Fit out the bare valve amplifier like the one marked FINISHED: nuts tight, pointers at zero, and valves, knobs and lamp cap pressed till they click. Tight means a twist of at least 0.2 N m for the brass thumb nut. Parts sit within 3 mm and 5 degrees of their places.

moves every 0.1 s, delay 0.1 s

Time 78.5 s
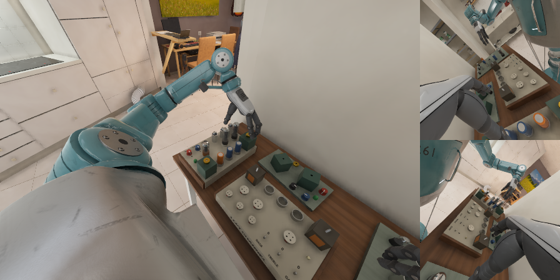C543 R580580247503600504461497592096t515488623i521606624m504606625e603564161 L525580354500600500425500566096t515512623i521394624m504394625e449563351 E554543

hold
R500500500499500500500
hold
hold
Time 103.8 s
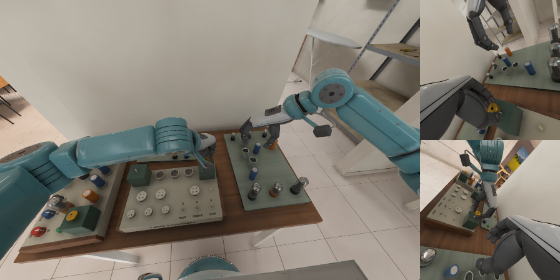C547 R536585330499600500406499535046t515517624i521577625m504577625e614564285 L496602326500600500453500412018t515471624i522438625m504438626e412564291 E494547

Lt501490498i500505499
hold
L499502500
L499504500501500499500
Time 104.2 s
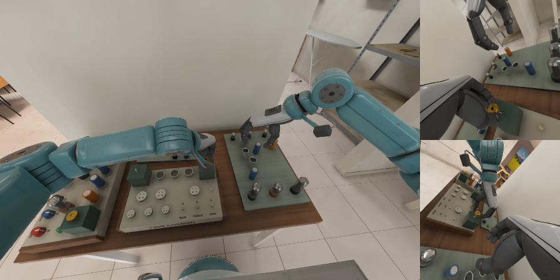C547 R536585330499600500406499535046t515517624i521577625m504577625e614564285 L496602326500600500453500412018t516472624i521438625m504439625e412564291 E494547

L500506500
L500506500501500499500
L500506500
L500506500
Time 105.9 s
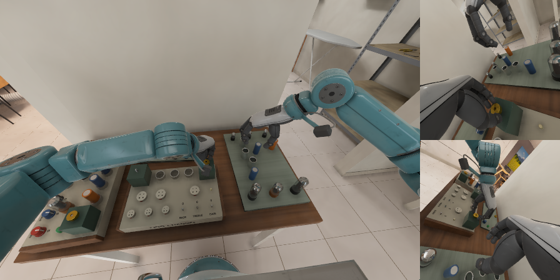C547 R536585330499600500406499535046t515517624i521577625m504577625e614564285 L495603326502600502452502412023t516474624i522435626m504436625e411566290 E494547

L473494527t500507500
L466504533
L462513536
L462519537
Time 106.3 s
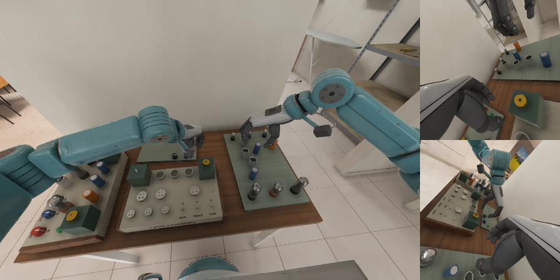C547 R536585330499600500406499535046t515517624i521577625m504577625e614564285 L483602338502600502452502412039t516480624i522426626m504426626e404563288 E494547

L462521537500500501500t499500500e489499494
L463521537
L463520537
L462522536
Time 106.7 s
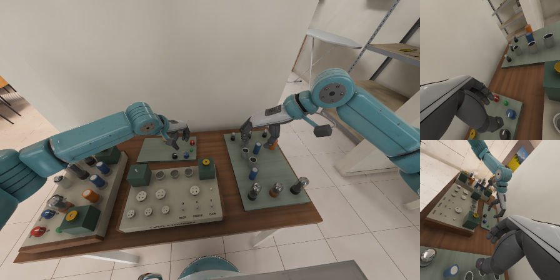C547 R536584330499600500406499535046t515517624i521577625m504577625e614564285 L467610353501600501452501412040t515481624i522426626m504426626e399563285 E494547

L462521537500500500500
L463521537
L465520536500500501500
L467519532
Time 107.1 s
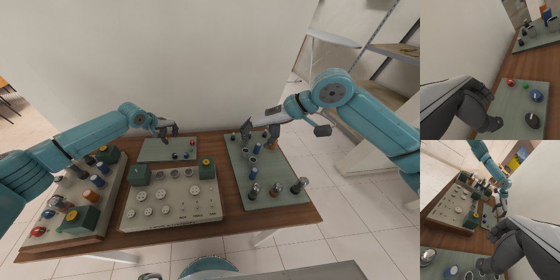C547 R536584330499600500406499535046t515517624i521577625m504577625e614564285 L451619369501600500452501412040t515481624i522426626m504426626e401564286 E494547

L475514524
L483510516
L492505508
hold
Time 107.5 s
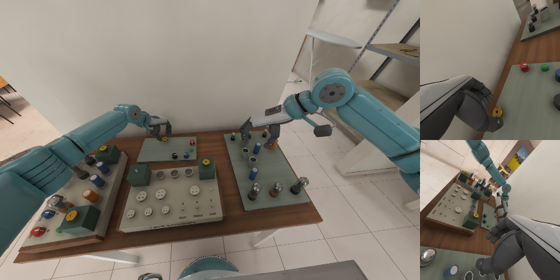C547 R536584330499600500406499535046t515517624i521577625m504577625e614564285 L442625378501600500452500412040t515481624i522426626m504426626e409565289 E494547

hold
hold
L500503500
L499506501t500497500i500504500m500503500
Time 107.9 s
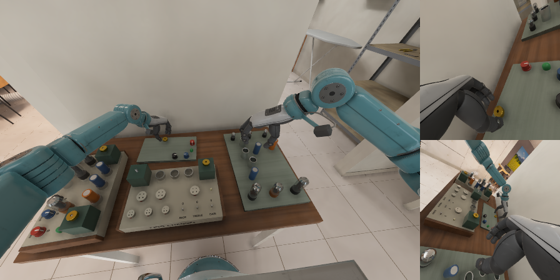C547 R536584330499600500406499535046t515517624i521577625m504577625e614564286 L442625378500600501452501412040t515481624i522426626m504426626e410566290 E494547

L499510501499500501500t500494500i500506500m500506500
L500513500i500506500
L501511500t500495500i500506500m500506500
L500507500t500496500i500506500m500506500
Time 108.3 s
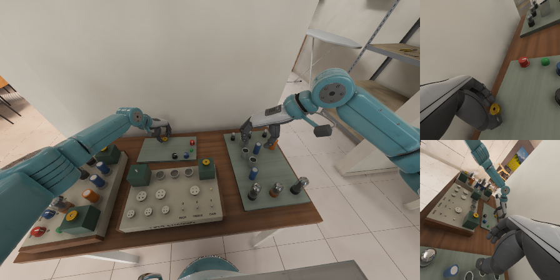C547 R536584330499600500406499535046t515517624i521577625m504577625e614564285 L441630378499600500452499412028t515475624i522432626m504432626e412567290 E494547

Lt500496500i500506500m500506500
Lt500495500i500507500m500506500
Lt500498500i500501500m500506500
Li499503499m500501499
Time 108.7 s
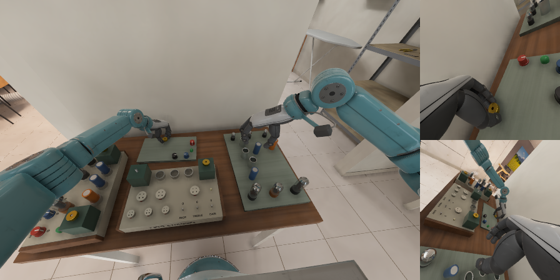C547 R536584330499600500406499535046t515517624i521577625m504577625e614564285 L441630378499600500452500412020t515473625i522437626m504438626e413568290 E494547

Lt501492498i499506498m500502499
Lt501487496i499510497m500503498
Lt501488497i500508498
Lt501488497i500509497m500504498
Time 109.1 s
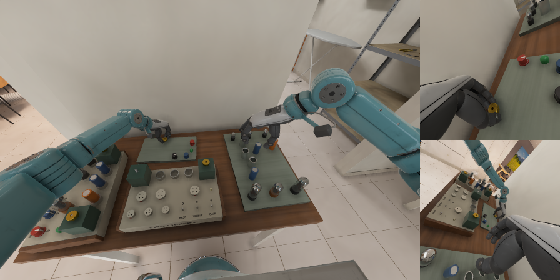C547 R536584330499600500406499535046t515517624i521577625m504577625e614564285 L441631378499600500452499412019t515471624i521438626m504438626e413568290 E494547

L499496497
L499491492i499510497
L498484481t501487497m501504499
L497477470e458490481
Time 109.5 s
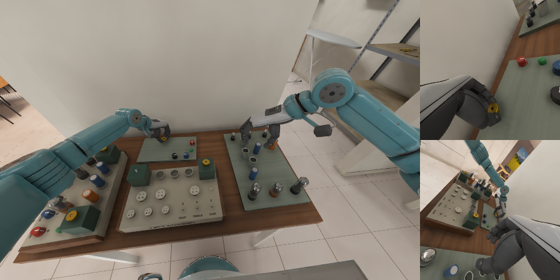C547 R536584330499600500406499535046t515517624i521577625m504577625e614564285 L441628376499600500452500412018t515472624i522438626m504439625e410567289 E494547

L495474461t502486496
L495472457t502485496i499511497m500505498
L496472455t503484496
L496471455
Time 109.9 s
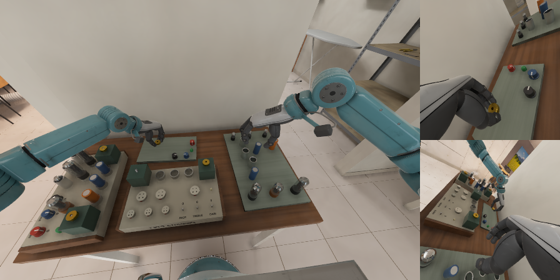C547 R536584330499600500406499535046t515517624i521577625m504577625e614564285 L439617360499600500452500412018t514471624i522438626m504439626e392563279 E494547

L495471455i499511496
L495471455
L495473455499499499500
L495477455e478484470
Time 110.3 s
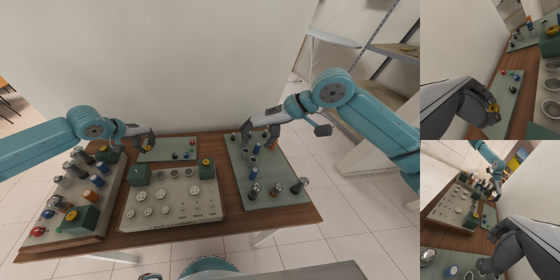C547 R536584330499600500406499535046t515517624i521577625m504577625e614564285 L438605341499600501453500412018t515471625i522438626m504439625e379558267 E494547

L495485455e481485470
L496493457
L497500466
L498503478
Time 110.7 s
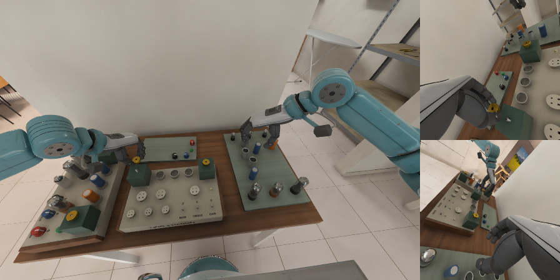C547 R536585330499600500406499535046t515517624i521577625m504577625e614564285 L436600322500600500453500412018t515471625i522438626m504439625e371553254 E494547

L499503490
L499501497
hold
hold
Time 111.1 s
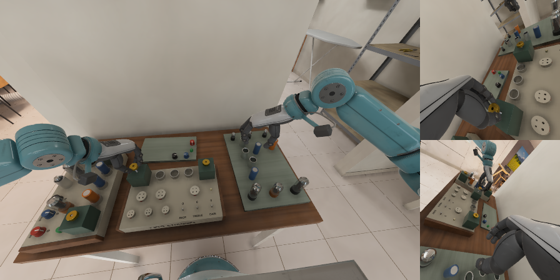C547 R536584330499600500406499535046t515517624i521577625m504577625e614564285 L435601318500600500453500412018t515471625i522438626m504439625e369552249 E494547

hold
L500501500500500499500
L499503500500500498500
L499505500500500497500
L499506500500500497500
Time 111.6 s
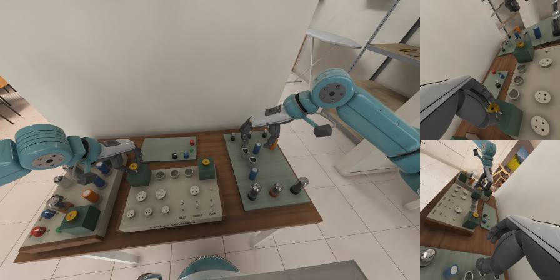C547 R536584330499600500406499535046t515517624i521577625m504577625e614564285 L435602318501600500453500412018t515471625i522438626m504439625e369552249 E494547

L499507500
L500507500
L500506500
L500504500
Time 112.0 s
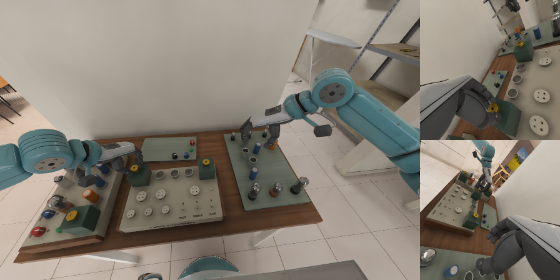C547 R536584330499600500406499535046t515517624i521577625m504577625e614564285 L435604318504600500453501412018t515471625i522438626m504439625e369553248 E494547

hold
hold
R497501500500497500500t500503500i500498500m500498500
R493502499500494500500t500504500i500496500m500496500
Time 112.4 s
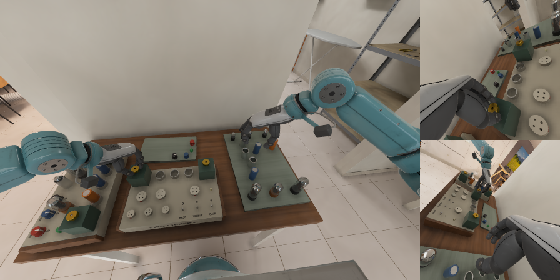C547 R536584330499600500406499535046t515517624i521577625m504577625e614564285 L435605318504600500453502412018t515471625i522438626m504439625e369553248 E494547

R488504499500490500500i500496500
R484506499500486500500t500504500m500499500 L500500500
R481507498500483499500t501518497i500490498m500495499
R480507498500481500500t500502500i500498500m500499500
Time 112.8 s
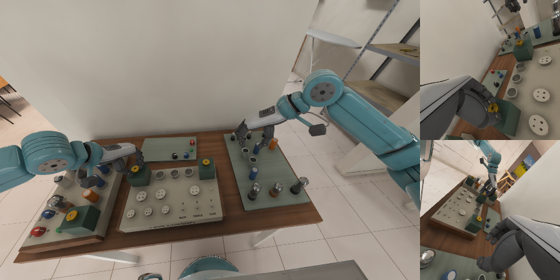C547 R531586329499600500402499522038t515520624i521573625m504574625e609566289 L435605318504600500453501412018t515471625i522438626m504439625e369553248 E494547

R480508498500481500500t501513497i500491498m500494499
R480508498500481500500t499491501i500505501m500501501
R480507498500481500500t499493501
R479508498500482500500
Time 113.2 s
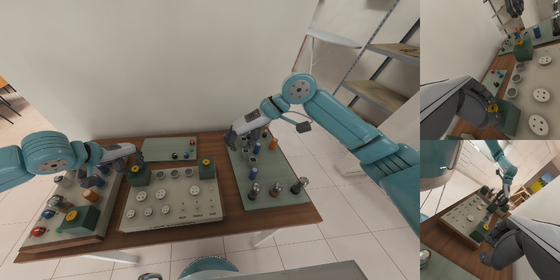C547 R523589328500600500400500494022t516531622i521566624m504570624e601568295 L435605318504600500453501412018t515471625i522438626m504439625e369553248 E494547

R479508498500482500500
R480507498500481500500
R480507498500481500500
R480508498501482500500
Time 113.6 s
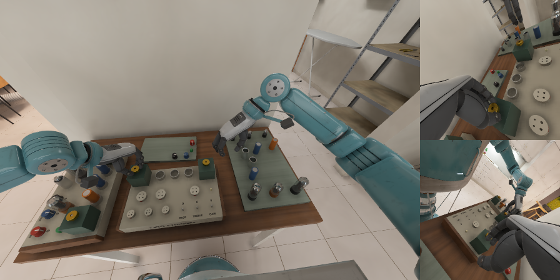C547 R514592327500600499406500467036t515522624i521573625m504572625e590570301 L435605318504600500453501412018t515471625i522438626m504439625e369553248 E494547

R479508498501482500500
R479508498500482500500
R480507498500482500500
R480507498500482500500
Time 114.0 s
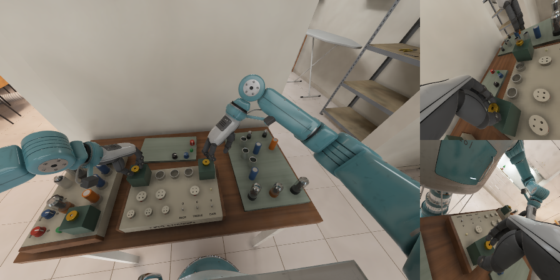C547 R506596327500600500418500443036t515522624i521573625m504572625e578570305 L435605318504600500453501412018t515471625i522438626m504439625e369553248 E494547

R481507498500482500500
R482506498500483500500
R486505498500487500500
R491503499501492500500
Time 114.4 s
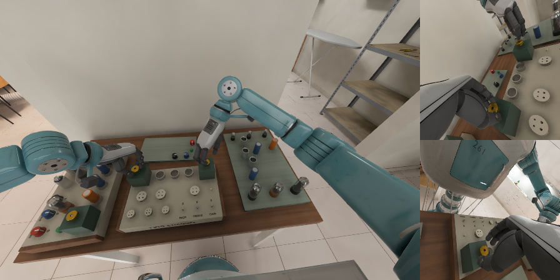C547 R497599326500600499437499422036t515522624i521573625m504572625e564568309 L435605318504600500453501412018t515471625i522438626m504439625e369553248 E494547

R496502500 Lt501484495
R499501500500499500500
hold
hold
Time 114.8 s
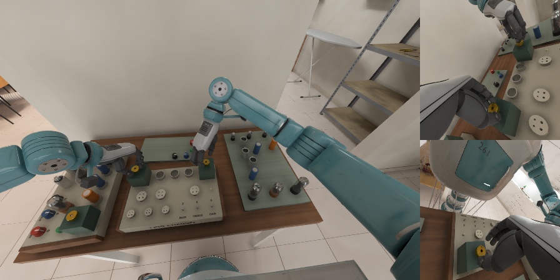C547 R495600326500600500441500419036t515522624i521573625m504572625e562568309 L435605318504600500453501412018t515471624i522438626m504439625e369553248 E494547

R500502500
R500506500 L500500500501501502500t502483495i499512496
R500509500 L499499500501501503500
R500511500501500500500t500503500i500498500m500497500 L499499500500501503500
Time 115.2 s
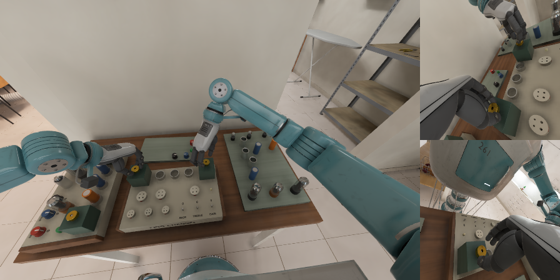C547 R495601325500600499441500419036t515522624i521573625m504572625e562569309 L435605318503600500453501412017t515471624i522438626m504439625e369553248 E494547

R500510500t500505500i500496500m500495500
R499508500m500495500
Rt500504500i500496500m500495500
R500501500500501500500t500503500i500496500m500495500
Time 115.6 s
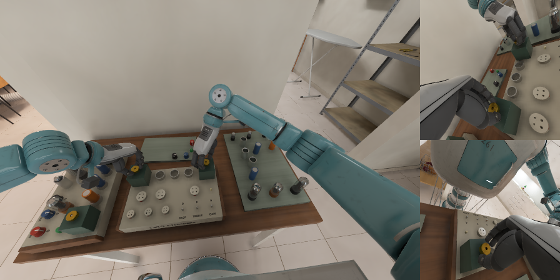C547 R495605326500600500441500419028t515525624i521569625m504568625e562570308 L435605318500600500452500412017t515471624i522438626m504439625e369553248 E494547

R500500500500504500500t500503500i500496500m500495500 L499499500500504500500
R500500500500511500500t500504500i500496500m500495500 L499499500500511500500
R500500500500526500500t500499500i500496500m500495500e523507495 L499500500500524500500
R500500500500540500500t501500500i500501500m500499500 L499500500500536501500
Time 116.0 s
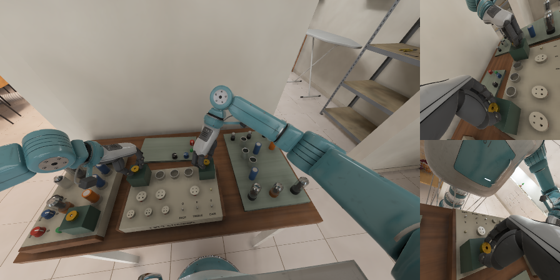C547 R495605326500600500436500423021t515528624i521565625m504563625e564571307 L435605318501600500446500416018t515471624i522438626m504439625e369553248 E494547

R500500500500547500500t501506499i500497499m500499499 L499500500501542501500
R500500500500549500500t502513497i500494498m500497498 L499500501500543500500
R500500500500550500500t502516495i499490497m500495497 L499500501500543500500
R500500499500550501500 L499499500500544500500
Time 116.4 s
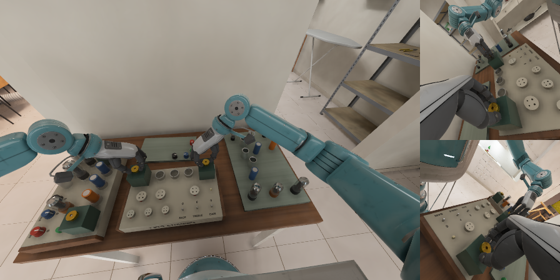C547 R495605326501600500403501476019t514529624i521564625m504562625e578576302 L435605318500600500410500457017t516471624i522437626m504439625e370553253 E494547

R500500499500549501500t503515496i499490497m500495498 L499499500500544500500
R499500499500549501500 L499500501500544500500e520503533
R499500499500549500500 L499500501500543500500
R499499499501549500500 L500500501500543500500t500484495i499513496
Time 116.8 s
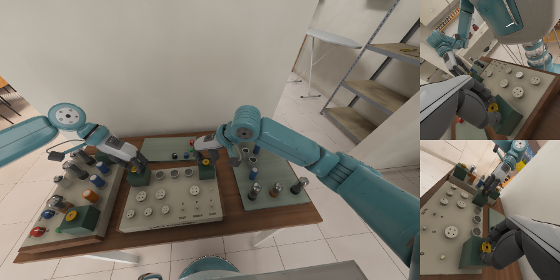C547 R495605326500600500416500554018t514530624i521564625m504561625e581582297 L435605318500600500403500526017t516470624i522437626m504439625e379556268 E494547

R499500500501549500500 L500500501500543500500
R499500500501548500500 L500499501500542501500
R499499500500539500500 L500499500500534501500e521495522
R499499500500529499500 L500500501500526501500
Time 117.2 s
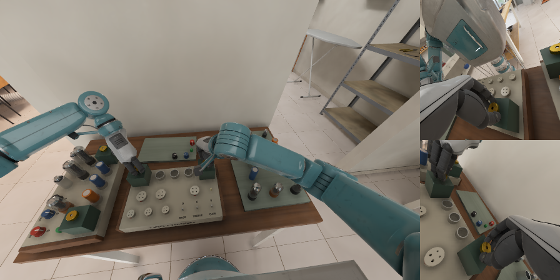C547 R495605326500600500462500592018t514530624i521564625m504561625e572587297 L435605318501600500430500572017t515471624i522437626m504439625e387557277 E494547

R499499500500524499500e476500503 L500499501501521500500
R497499499500523499500t503514496i500491497m501497499e486480517 L500499500500520500500t500486496i499512496e510491511
R498499500t501506499i500496499m500498500e499469523 L500500500500511501500t500493498i499505498m500502499
R500500500501499499500t501500500i499500500m500499500e508478515 L501500500500498501500t500501500i500499500m500499500
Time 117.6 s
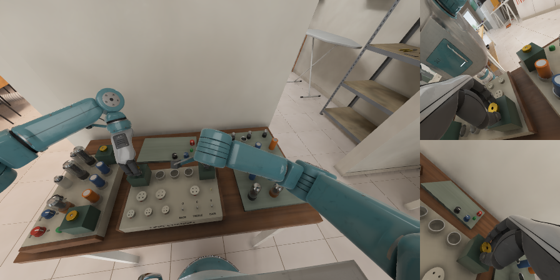C547 R495605325500600500499500600018t513530624i521564625m504561625e563585299 L435605318501600500458500591017t515471624i522438626m504439626e393555283 E494547

R500500500500480500500t501499500i500501500m500500499e522488505 L500500500501479500500i500499500m500499500
R500500500499462500500t501498500i500502500m500501499 L500500500500462500500t500501500i500498500m500498500
R500500500499452500500t501498500i500502500m500502500 L500500500500452500500t500502500i500498500m500498500e471499472
R500500500500449500500t500496500i500504500m500504500 L500500500500449499500t500504500i500497500m500496500
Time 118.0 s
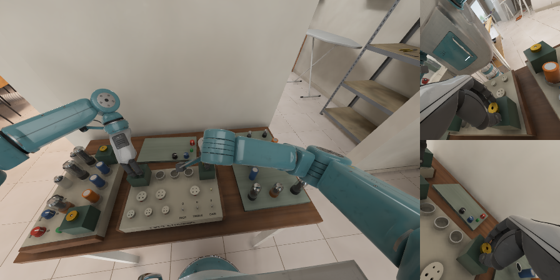C547 R495605326500600500475500597022t514527624i521565625m504562625e572578303 L435605318500600500437499577021t515472624i522435626m504436626e389554279 E494547

R500500500500448500500t501496500i500505500m500509500 L499500500500448499500t501507500i500493500m500493500
R500500500500448500500i500503500 L499500500500448499500t501504500i499495500
R500499501499449501500m500504500 L500500500500449499500t500501500i499497499e475493461
R501499502499449501500 L500500500501449499500t500499500
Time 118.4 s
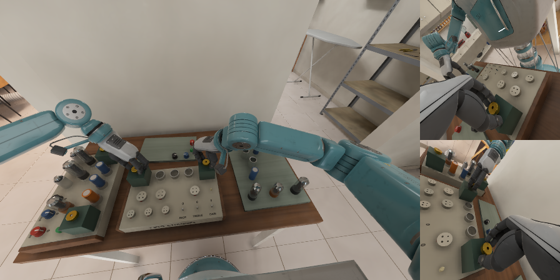C547 R495605325501600500416501554032t514523624i521570625m504570625e586571302 L435605319499600500401499514033t515478624i522429626m504430626e377554264 E494547

R500499502500451501500 L500500499501450499500
R500500501500453501500 L500500499500453499500
R500500500499455500500 L500500499500456499500
R500500500500456500500 L501500500500457499500
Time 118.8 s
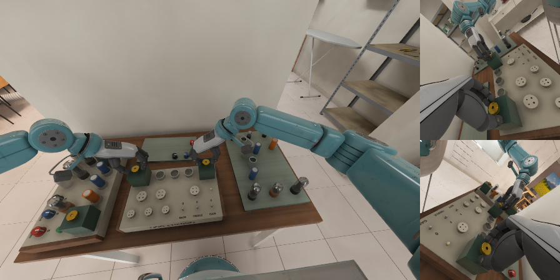C547 R495605326500600500401500487032t515523624i521570625m504570625e584567305 L434606319499600500416499446033t515477624i521429625m504429626e370550252 E494547

R499500500500456500500t501503500i500498500m500498500 L501500500500456499500t500497500i500502500m501504499e500513495
R499500500500454500500t501505500i500496500m500496500 L500499500501453500500t500494500i500504500m501506499
R499500500500451499500t500505500i500496500 L500500501501450500500i500504500
R500500500501449499500t500505500i500496500m500496500e452483508 L500499502501449500500t500495500i500504500m500505500
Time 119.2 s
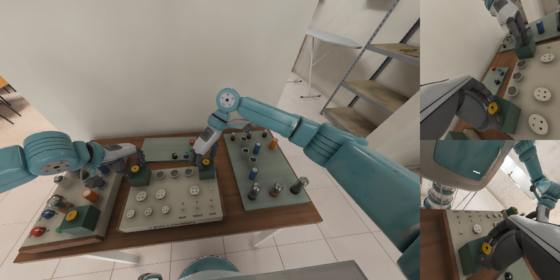C547 R495605325500600500436500423026t515526624i521568625m504568625e565563310 L435605318500600500474500403026t515474624i521432625m504433625e370556251 E494547

R500500500500453500500t500499500i500496500m500496500e457474507 L500500501500452500500t500495500i500504500m500504500
R500500500500474500500t500499500i500496500m500496500e478476505 L500499500t500501500i500504500m500504500
R500500500501499499500i500498500m500496500 L500500500500499500500i500505500m500504500
R501500500501524499500i500501500m500496501 L501500500500525501500t501494499i500501500m499500500
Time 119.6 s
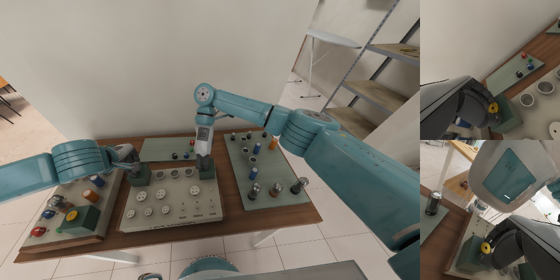C547 R495605325500600499481499402023t515526625i521565626m504563625e555556312 L435605318501600500524500403021t514473625i521435625m504438625e375560258 E494547

R501500501501542499500i500501500m500496501 L501501500500542501500t502487497i500504498m500501499
R501500501500550500500m500495500 L500500499500549500500t502482495i499508497m500502498
R501500500500550501500t500502500i500499500m501499500 L499499500500549500500t501483495i499509497m501504498
R501501501500548501500t500507499i500495499m501497498 L499499501500548500500i499510497m500505498
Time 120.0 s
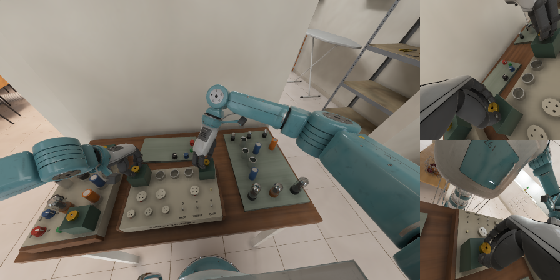C547 R495605326501600501437501423022t515526625i521566626m504560626e568559311 L435606318500600500475500403018t516470624i521435625m504437625e370556251 E494547

R501500501500546501500t501513497i500491498m501495498 L500499501500546499500t499486496
R501500500500546501500t502516496i500490497m500493497 L500499501500545499500m500506498
R500500500500545500500m500493497e527494492 L500499501500545500500
R500500500500545501500t503516496i499489497m500492497e520490495 L500499501500545500500
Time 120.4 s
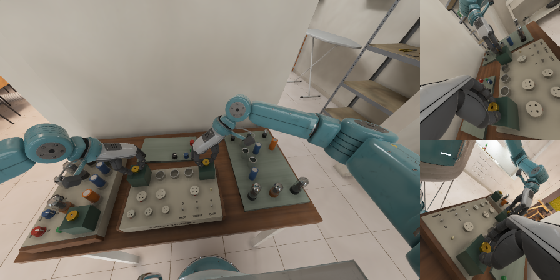C547 R495605326501600501402501479018t514529624i522563625m504560626e584560307 L435606318500600500420500439018t516469624i521435625m504437625e369553250 E494547

R500500500500546501500i499490497 L500499501500546499500
R500500499500547501500 L500499501500548499500
R500500499500549500500 L501499501500550500500
R500500499500551500500 L501499501500551501500e527502540
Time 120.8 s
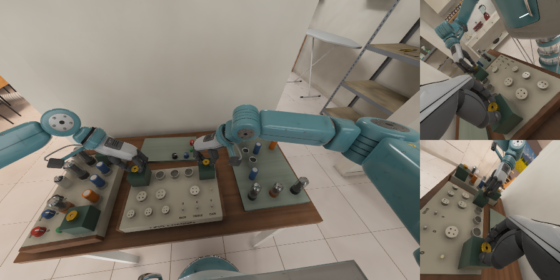C547 R495605326501600500410501543017t515529624i522563625m504559626e589559306 L434606318500600500400500501018t516469624i521435625m504438625e375556261 E494547

R500500499501552500500 L501499500500552500500t498485495m501505498
R499500499501552500500 L501499500500552500500
R499500499501552500500 L501499500499552501500e532496534
R499500499501547500500e456507506 L501499500499548501500e528487529
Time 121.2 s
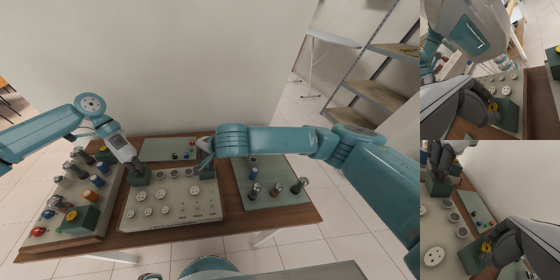C547 R495605326500600499471501596017t515529625i522563625m504559626e573566308 L435605318501600501433500574018t515469624i521436625m504438625e389556279 E494547

R499499499501529500500 L501499500499530500500
L501499500500511500500
hold
R499500499500500500500 Lt499487496i500508498m500504498
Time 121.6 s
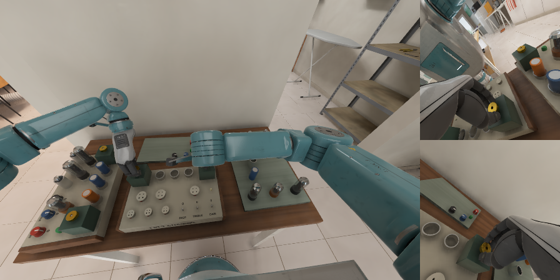C547 R495605326500600500506500600017t515529624i522563625m504560626e566567309 L435606318501600500463500593018t515470624i521436625m504437625e393554283 E494547

Rm501493497 Lt498490497i500506498
R499500499500497500500t501507499i499495499m500497499 L501499500500498500500t499495499i500503499m500502499
R499500500500493500500t500499500i500501500m499500500 L500499500500493500500t501500500i499500500m501500500
R499500500500480500500m500501500 L500500500500480500500t500501500i499499500m500499500
R500500500500463500500t500499500i500502500m500502500e535487498 L500500500500463500500t500501500i500498500m500498500e479500481
